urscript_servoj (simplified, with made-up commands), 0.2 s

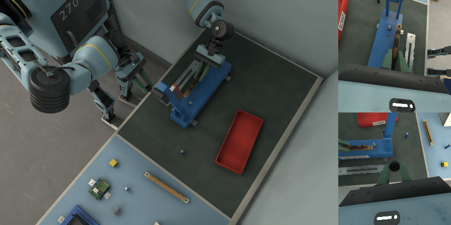R joints 104 21 -120 124 -142 88 -70, 428 -98 176, 69 -12 -71, 2 -98 18, 26. L joints 63 19 -52 55 -88 74 -76, 559 83 102, -4 -71 -71, -100 7 -1, 15. Torso joints 511. Base. Camera 778 -431 1055, -23 30 -92, 84 53 -4
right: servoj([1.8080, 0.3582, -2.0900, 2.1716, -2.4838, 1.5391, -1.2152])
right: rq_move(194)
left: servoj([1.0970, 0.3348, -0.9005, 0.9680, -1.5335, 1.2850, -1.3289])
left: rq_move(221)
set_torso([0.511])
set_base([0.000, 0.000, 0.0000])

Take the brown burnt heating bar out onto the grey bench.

right: servoj([1.8109, 0.3588, -2.0886, 2.1744, -2.4829, 1.5422, -1.2149])
right: rq_move(255)
left: servoj([0.9878, 0.4020, -0.8879, 1.2446, -1.5993, 1.2352, -1.1579])
left: rq_move(255)
